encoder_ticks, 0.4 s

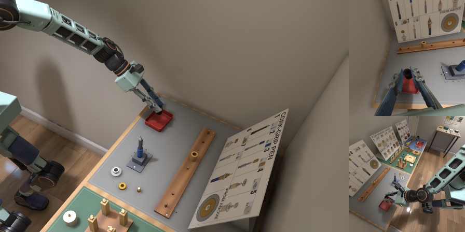R joints -22 32 21 105 -90 37 -70, 612 306 118, 74 1 -67, 1 -100 0, 24. Torso joints 262. Base. Camera 828 -483 963, -12 66 -74, 95 29 11
1795,2412,2292,3240,1026,2465,1255,24,262,0,0,2048

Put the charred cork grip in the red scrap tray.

1770,2477,2270,3241,900,2450,1369,19,262,0,0,2048
